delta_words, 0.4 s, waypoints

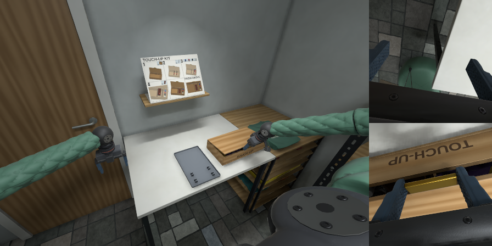R 435 672 755, -17 92 36, -90 0 -43, 70. L -370 619 537, 0 100 0, 91 0 42, 110. Base. Head -35 32. Camera 781, 0 54 84, 100 0 0

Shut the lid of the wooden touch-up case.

R down 4 near 2 tipaway 1 tipleft 1 close 4 L right 0 B500500500 E501500
